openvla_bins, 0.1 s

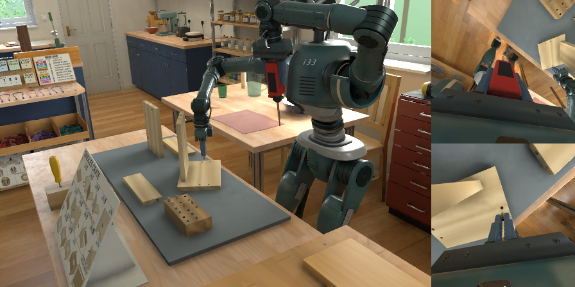R -51 39 1698, 6 93 37, 10 -38 92, 6. L 183 -197 1218, 16 87 46, -79 -17 59, 42. Base. Camera 737, -5 -93 -37

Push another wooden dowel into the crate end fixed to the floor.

127 129 128 128 128 128 0 128 128 128 128 128 128 74 128 128 128
